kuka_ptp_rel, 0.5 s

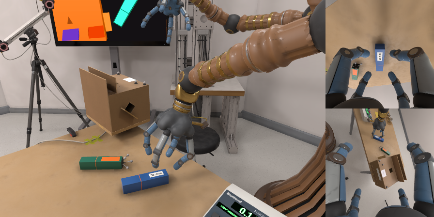R joints 49 80 -54 85 107 -91 47, 772 -236 480, 15 69 -70, 98 -17 5, 195, tips 0 -110 179, 109 0 179, 0 109 179, -109 0 179. L joints 46 97 -116 105 -112 62 -133, 747 284 102, 32 14 -94, -89 38 -25, 86, tips 0 53 179, 53 0 179, 0 -53 179, -53 0 179. Torso joints 258. Camera 685 965 590, 8 -91 -41, -100 -8 -1

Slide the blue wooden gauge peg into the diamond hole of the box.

L: PTP_REL {A1 -1.18, A2 -2.58, A3 -2.02, A4 -3.32, A5 -1.84, A6 -1.86, A7 -1.05}
